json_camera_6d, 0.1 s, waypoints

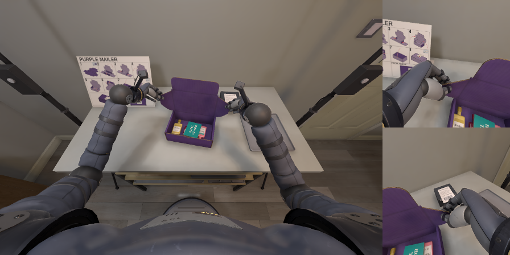R 174 -103 602, -48 5 88, 69 -59 41, 0, tips 15 39 124, 20 51 125, 4 55 125, -13 49 122, -27 50 109. L -148 -155 640, 62 24 75, 35 77 -54, 0, tips 15 -40 124, 21 -52 124, 4 -55 125, -12 -53 122, -28 -51 109. Base. Head 0 54. Camera 920, 0 -58 -81
{"right": {"position": [0.174, -0.103, 0.602], "rotation": [-0.539, -0.806, -0.246, 0.693, -0.590, 0.414], "gripper": 0.000, "thumb": [0.015, 0.039, 0.124], "index": [0.020, 0.051, 0.125], "middle": [0.004, 0.055, 0.125], "ring": [-0.013, 0.049, 0.122], "little": [-0.027, 0.050, 0.109]}, "left": {"position": [-0.148, -0.155, 0.640], "rotation": [0.700, -0.598, -0.390, 0.355, 0.765, -0.537], "gripper": 0.000, "thumb": [0.015, -0.040, 0.124], "index": [0.021, -0.052, 0.124], "middle": [0.004, -0.055, 0.125], "ring": [-0.012, -0.053, 0.122], "little": [-0.028, -0.051, 0.109]}, "base": [0.000, 0.000, 0.000], "head": [0.000, 0.951]}

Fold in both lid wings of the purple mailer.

{"right": {"position": [0.133, -0.088, 0.596], "rotation": [-0.363, -0.918, -0.160, 0.874, -0.395, 0.282], "gripper": 0.000, "thumb": [0.016, 0.051, 0.120], "index": [0.020, 0.044, 0.123], "middle": [0.005, 0.051, 0.123], "ring": [-0.013, 0.047, 0.121], "little": [-0.027, 0.051, 0.109]}, "left": {"position": [-0.116, -0.129, 0.625], "rotation": [0.589, -0.760, -0.274, 0.614, 0.642, -0.459], "gripper": 0.001, "thumb": [0.016, -0.052, 0.120], "index": [0.021, -0.046, 0.122], "middle": [0.004, -0.051, 0.124], "ring": [-0.012, -0.051, 0.121], "little": [-0.028, -0.051, 0.109]}, "base": [0.000, 0.000, 0.000], "head": [-0.002, 0.950]}
